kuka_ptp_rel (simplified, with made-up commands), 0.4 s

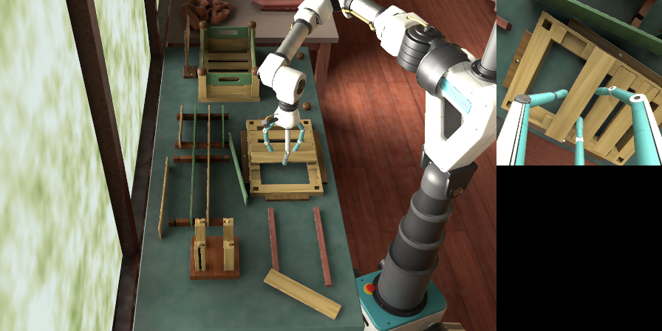R joints 94 86 -118 120 -103 68 -36, 325 -369 41, 0 0 -100, -31 -95 0, 66, tips 0 -33 200, 36 22 199, -36 22 199. Torso joints 414. Base. Camera 950 829 1328, -27 -65 -71, -93 36 2

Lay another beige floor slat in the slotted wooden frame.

PTP_REL {A1 -0.37, A2 -0.13, A3 -0.05, A4 -0.15, A5 -0.20, A6 -0.39, A7 0.07}
GRIP(63.0)
